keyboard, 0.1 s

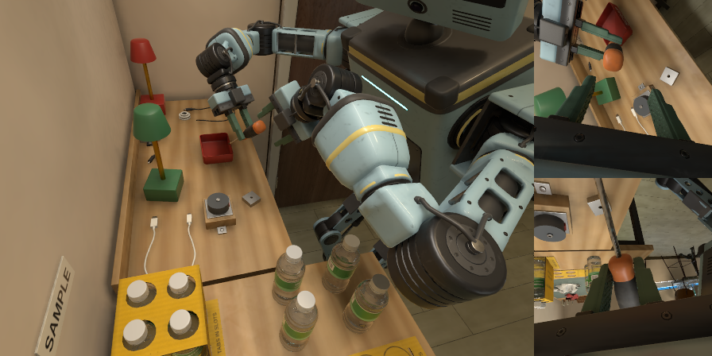R -26 450 671, 46 71 -53, 76 0 66, 27. L 36 368 579, -45 73 51, 57 67 -47, 65. Base. Camera 631, 5 67 74, 100 -7 0

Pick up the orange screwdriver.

R> d1 s1 x26 L> a1 f1 w3 e1 j1
